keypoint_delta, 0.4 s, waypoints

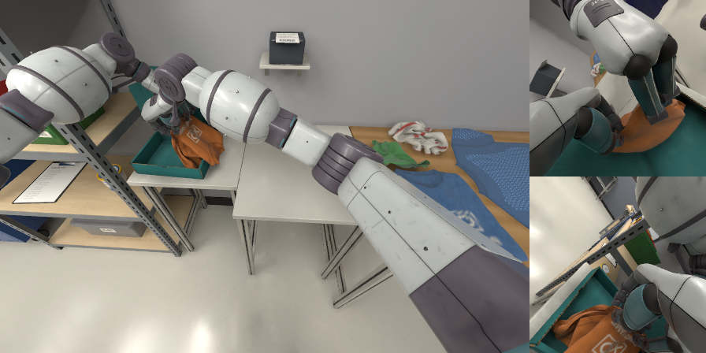R -321 401 575, 1 92 39, -99 -3 11, 2, tips 22 49 152, 30 71 154, 6 72 154. L -314 402 679, 2 94 33, -99 -2 10, 0, tips 23 -50 152, 30 -70 154, 6 -69 153. Base. Head 0 48. Camera 584, 0 74 67, 100 0 0

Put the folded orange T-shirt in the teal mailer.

R428579510434494507444486503t503523491i499483493m500492496 L427578509440487503439497506t500491497i500507497m500502499 B500500500
